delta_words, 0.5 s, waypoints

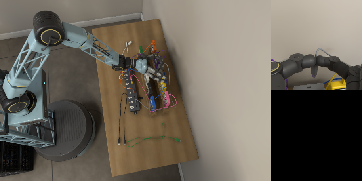R 170 1103 587, 100 9 0, 0 -2 -100, 0, tips 0 -14 158, 30 107 171, 0 7 160, -30 100 174. Base. Camera 1420, 0 94 35, 100 0 0

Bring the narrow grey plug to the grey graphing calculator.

R right 1 up 8 away 5 ccw 20t500502498i500502498m500497498r500500500 B500500500
